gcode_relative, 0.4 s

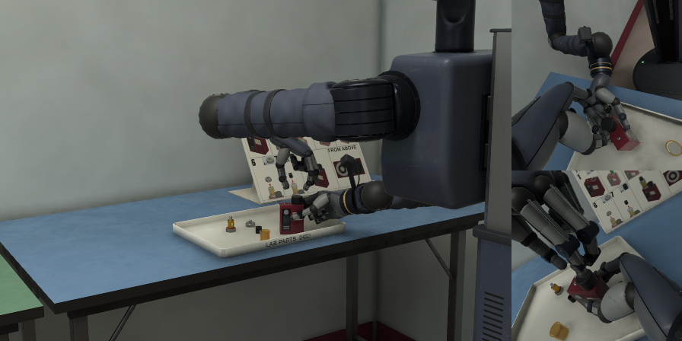R 510 -3 51, 54 73 -42, 80 -60 0, 23, tips 16 27 124, 24 65 126, 7 66 125, -10 43 56, -22 42 51. L 508 -5 127, 0 0 -100, 71 70 0, 33, tips 15 -23 124, 24 -71 125, 6 -71 125, -9 -40 66, -21 -39 60. Base. Camera -810 1141 532, 77 -60 -21, -62 -79 -2

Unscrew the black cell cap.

T1 G91 G1 X0.0 Y0.0 Z0.0 A0.0 B0.0 C0.0 S8.1
T2 G91 G1 X-0.9 Y-0.6 Z-24.8 A0.3 B0.1 C-8.8 S33.7
